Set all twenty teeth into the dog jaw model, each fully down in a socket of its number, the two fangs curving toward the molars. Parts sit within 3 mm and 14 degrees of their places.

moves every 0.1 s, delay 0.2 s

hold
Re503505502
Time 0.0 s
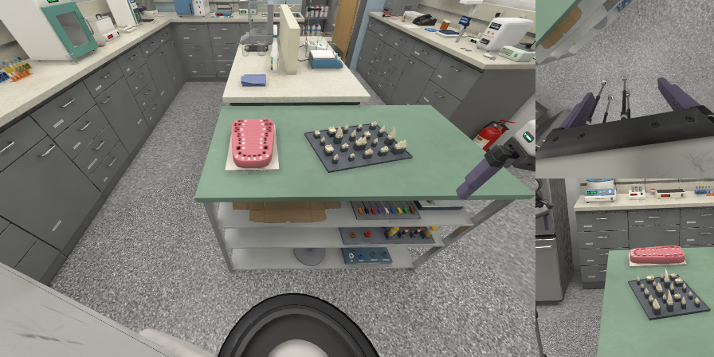C546 R594565303500600500595500468110e583540219 E520546

Re507512504
hold
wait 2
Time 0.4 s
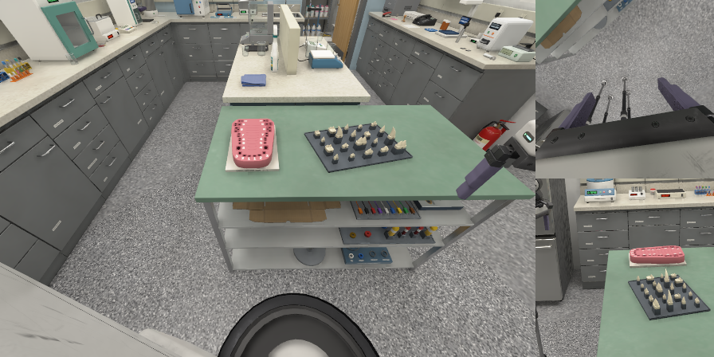C546 R594565303500600500595500468110e585543220 E520546

hold
B504498502
B511495506
B521492511
B531489516
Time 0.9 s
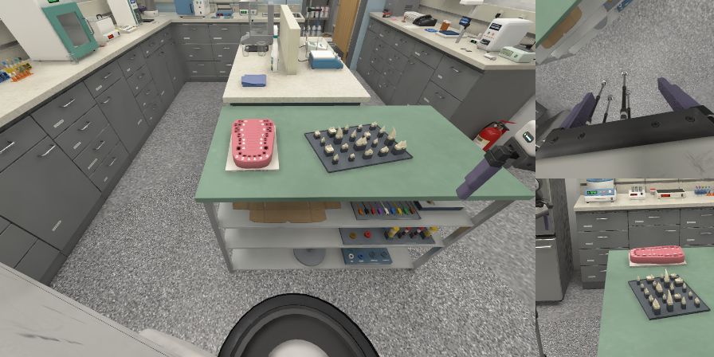C546 R594565303500600500595500468110e585543221 E520546

B540485521
B547482525
B554479528
B559478530
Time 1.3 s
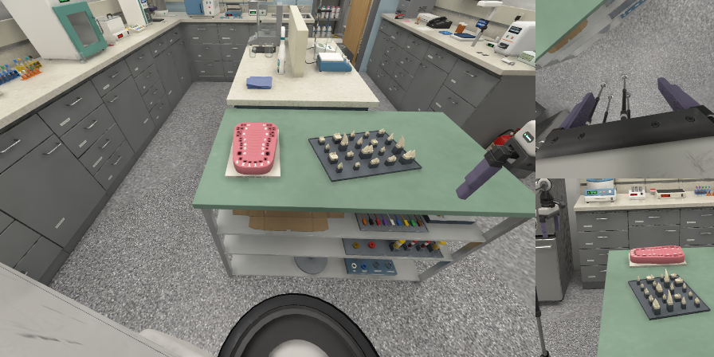C546 R594565303500600500595500468110e584543217 E520546

B564477533
B567476535
B569475536
B569474536
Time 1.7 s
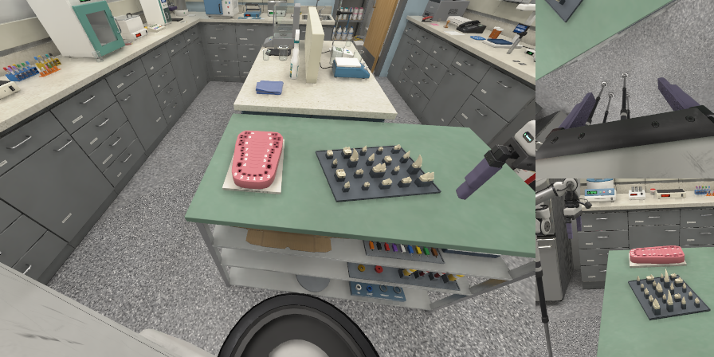C546 R594565303500600500595500468110e583543216 E520546

B568475536
B565476534
B562477532
B557479530
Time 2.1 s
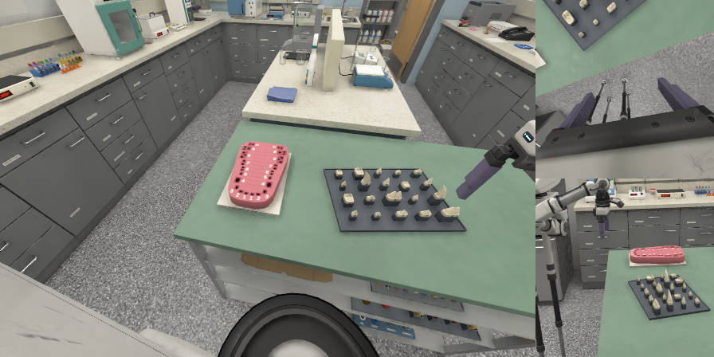C546 R594565303500600500595500468110e583543216 E520546

B551481527
B544484523
B536486519
B527489515
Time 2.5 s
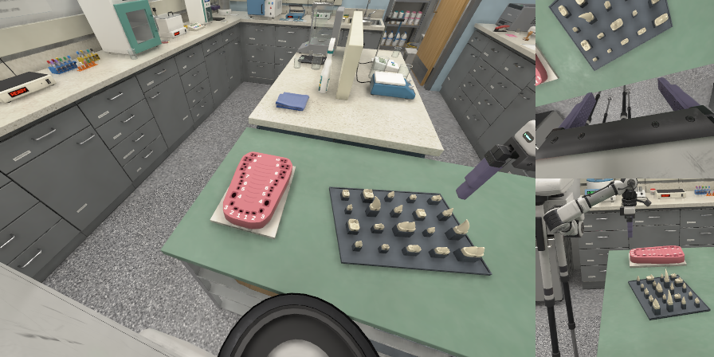C546 R594565303500600500595500468110e583543217 E520546

B518493510
B508497504
hold
hold
